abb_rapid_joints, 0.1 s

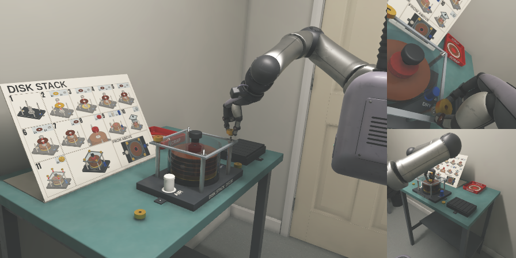R joints 122 33 72 131 78 93 -58, 403 -39 154, 0 0 -100, 89 -46 0, 11, tips 13 22 104, 13 54 105, 5 38 52, -8 36 47. Torso joints 767. Base. Camera 33 727 388, 52 -81 -27, -83 -55 5
MoveAbsJ [121.5,33.0,72.2,130.9,78.3,92.9,-57.8], vmax, fine, tool0;
g_MoveTo 11.0;
Set_thumb [12.7,22.1,104.2];
Set_index [12.7,53.7,105.3];
Set_middle [5.4,37.8,52.4];
Set_ring [-8.2,35.7,47.2];
Set_torso [766.6];
Set_base [0.0,0.0,0.0];

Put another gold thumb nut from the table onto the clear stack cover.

MoveAbsJ [121.2,33.0,71.8,131.0,77.7,92.6,-57.5], vmax, fine, tool0;
g_MoveTo 0.0;
Set_thumb [13.6,36.2,100.4];
Set_index [14.4,41.4,101.3];
Set_ring [-8.1,35.7,47.1];
Set_base [0.0,-0.1,0.0];
